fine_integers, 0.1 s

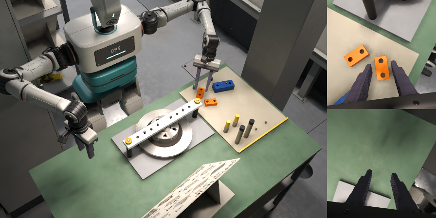R 484 -331 214, 0 0 -100, -96 -28 0, 45. L 371 362 64, 21 -27 -94, -78 -62 0, 45. Base. Camera 1218 -507 1414, -49 37 -79, 56 83 3
48367,-33061,21353,-25121,18838,-34,4495,37097,36207,6376,26614,-12788,4648,4540,0,0,0

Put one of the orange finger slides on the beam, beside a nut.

48358,-33070,21351,-25118,18840,-29,4495,37157,36287,5276,26614,-12789,4648,4540,8,-1,2
